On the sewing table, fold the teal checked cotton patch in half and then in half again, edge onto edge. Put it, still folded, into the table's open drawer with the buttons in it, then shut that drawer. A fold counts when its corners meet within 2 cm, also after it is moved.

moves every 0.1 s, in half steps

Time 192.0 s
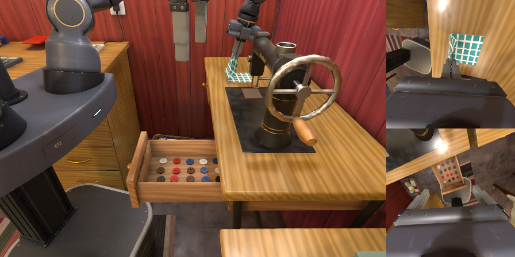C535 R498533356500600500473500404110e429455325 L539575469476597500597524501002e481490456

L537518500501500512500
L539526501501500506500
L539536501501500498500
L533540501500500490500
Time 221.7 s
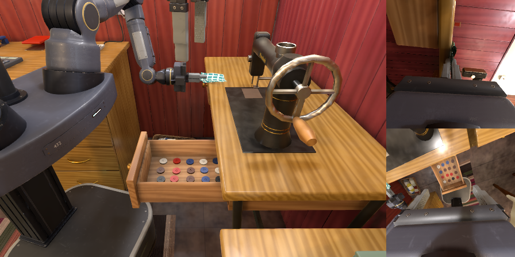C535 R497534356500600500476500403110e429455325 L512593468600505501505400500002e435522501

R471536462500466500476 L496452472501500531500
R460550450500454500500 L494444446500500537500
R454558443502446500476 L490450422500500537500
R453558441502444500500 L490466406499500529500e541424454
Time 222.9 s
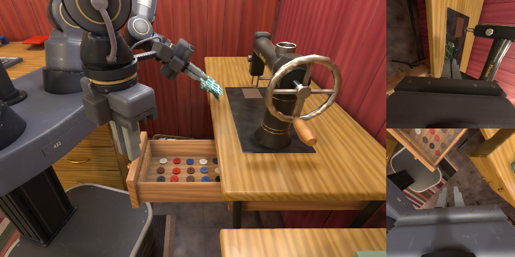C535 R470569321500600501581500442008e421454300 L508573411579561501561421500002e469484466

R460548454498452500492 L487518390500500525500e566508415
R472534468500466500500 L486532394500500525500e567524417
R483522479500480500500 L486542394500500527500e564536415
R491510490500492500500 L487546398500500525500e557542417
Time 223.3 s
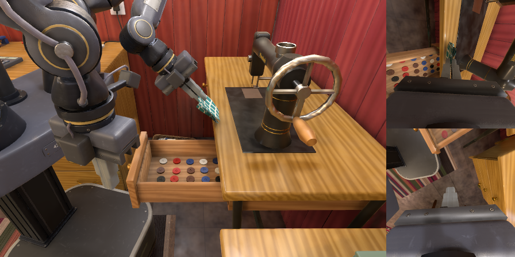C535 R464577313500600500594500466000e421456295 L505579387567574501574433500002e485489447

L487546400500500525500e547544419
L488542404499500523500e538540423
L489536418498500519500e529536438
L490528441499500515500e519528457
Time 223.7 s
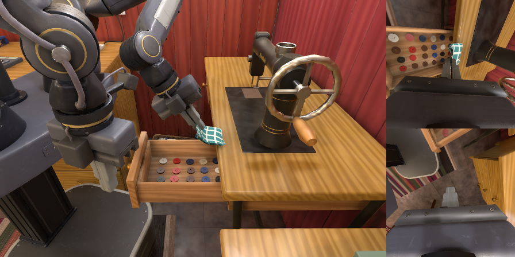C535 R464577313500600500594500466000e421456295 L503587367554584501584446501002e494499430

L494518464500500508500
L497506486
hold
hold
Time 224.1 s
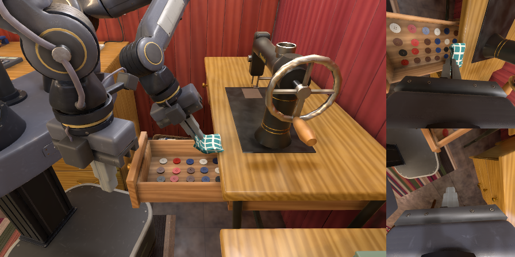C535 R464577313500600500594500466000e421456295 L502589362550586501586450501002e495501426

hold
L500502500
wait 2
R498504500
hold
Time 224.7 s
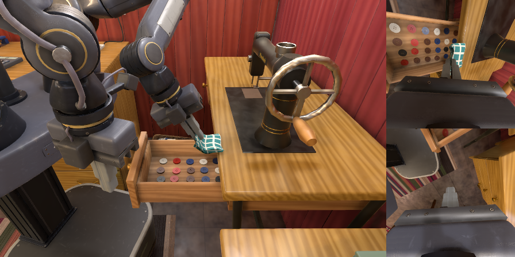C535 R464577313500600500594500466000e421456295 L503589362550586501586449501002e495501426

hold
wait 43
L480508501500500498500
L463516500499500494500
L469532501499500488500
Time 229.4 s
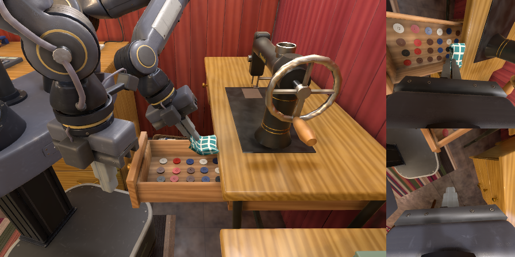C535 R464577313500600500594500466000e421456295 L500590362552586501586448501002e496502423

L488548501500500484500e513542460
L500554500500500484500e514550464
L504550501501500485500e512544471
L506544501500500490500e508538480
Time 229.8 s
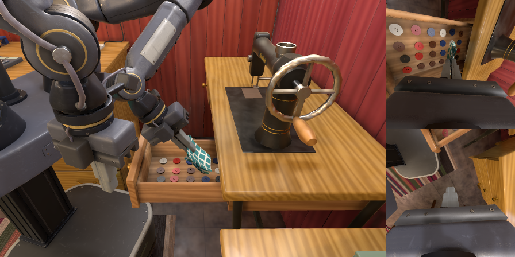C535 R464577313500600500594500466000e422456295 L498601362562579501579438501002e498512415

L506538501500500492500
L502524501
hold
hold
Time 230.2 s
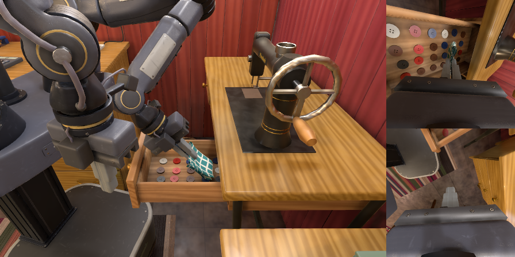C535 R464577313500600500594500466000e422456295 L499606362565576501576435501002e499517413

hold
hold
hold
L500502502
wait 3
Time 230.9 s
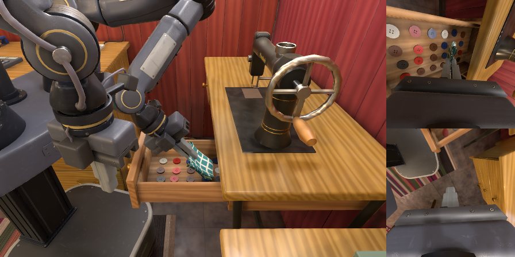C535 R464577313500600500594500466000e422456295 L499606362564576501576436501002e499517413

L494514501
L490528500500500502500
L484532500499500513500
L478532501499500523500e501512522
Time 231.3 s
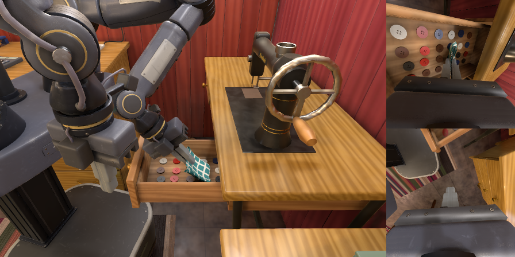C535 R464577313500600500594500466000e422456295 L497612362560580501580440501002e499520412

L480532503500500527500
R499500502 L482532502500500529500
L485526499500500525500
L490524500498500519500
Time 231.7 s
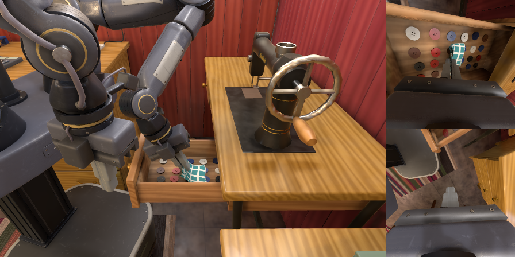C535 R464577313500600500594500466000e421456295 L493618362543590501590457501002e500521418

L494516501
L496506501
hold
hold
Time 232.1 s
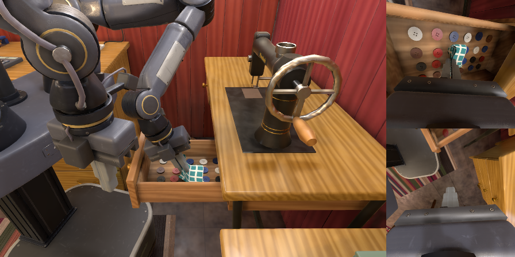C535 R464577313500600500594500466000e421456295 L493619362541591500591459501002e500522419

R498502500
hold
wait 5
L498502500500500502516
hold
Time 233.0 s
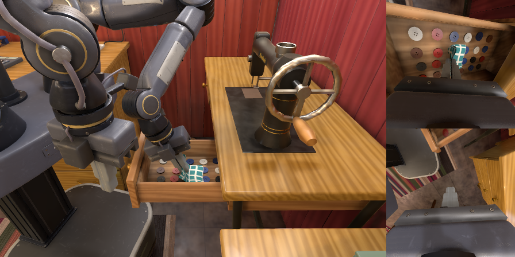C535 R464577313500600500594500466000e421456295 L493619362540591500591460501002e500522419

L500502500500500500500
hold
hold
hold
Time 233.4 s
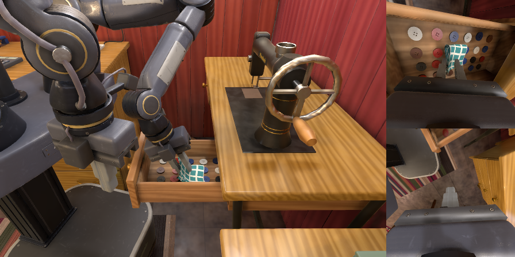C535 R464577313500600500594500466000e421456295 L493619362541591500591459501018e500522419

L494496501500500502500
L484484502501500512500e497486515
L478470501500500518528
L484458500498500519500
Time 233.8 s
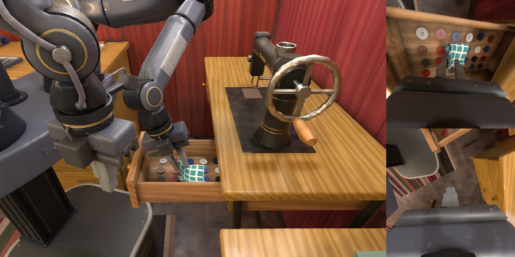C535 R464577313500600500594500466000e421456295 L490614363532595501595468501018e500519421

L492452500499500515540
L498456500501500512540
L500466500500500508536e493470522
L500484500499500504500e497490515
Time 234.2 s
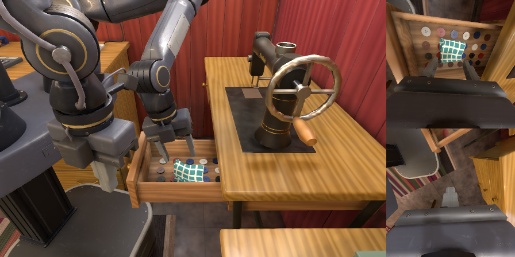C535 R464577313500600500594500466000e421456295 L490605362524597500597476501069e498511426

hold
hold
hold
R489514513500492500500
